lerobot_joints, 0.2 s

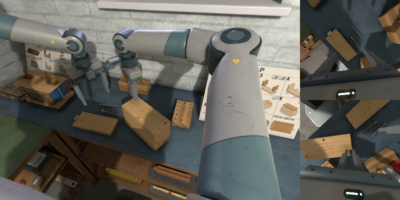R joints 102 5 -99 86 102 -83 -56, 594 76 162, 0 0 -100, 71 70 0, 19. L joints 122 43 -126 116 -74 70 -57, 539 247 167, 0 0 -100, 87 -50 -1, 109. Torso joints 711. Base. Camera 131 -166 636, 67 24 -70, 30 -95 -4
{"right_j1.pos": 101.6, "right_j2.pos": 5.5, "right_j3.pos": -99.1, "right_j4.pos": 85.9, "right_j5.pos": 102.0, "right_j6.pos": -82.8, "right_j7.pos": -55.7, "right_grip.pos": 15, "left_j1.pos": 122.2, "left_j2.pos": 43.2, "left_j3.pos": -125.6, "left_j4.pos": 116.0, "left_j5.pos": -73.8, "left_j6.pos": 70.0, "left_j7.pos": -57.3, "left_grip.pos": 85, "t1.pos": 711.1, "forward.pos": 0.0, "left.pos": 0.0, "turn_left.pos": 0.0}

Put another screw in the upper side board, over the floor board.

{"right_j1.pos": 101.6, "right_j2.pos": 5.5, "right_j3.pos": -99.1, "right_j4.pos": 86.0, "right_j5.pos": 102.0, "right_j6.pos": -82.8, "right_j7.pos": -55.7, "right_grip.pos": 15, "left_j1.pos": 122.2, "left_j2.pos": 43.2, "left_j3.pos": -125.6, "left_j4.pos": 116.0, "left_j5.pos": -73.8, "left_j6.pos": 70.0, "left_j7.pos": -57.2, "left_grip.pos": 85, "t1.pos": 711.1, "forward.pos": 0.1, "left.pos": 0.2, "turn_left.pos": 0.0}
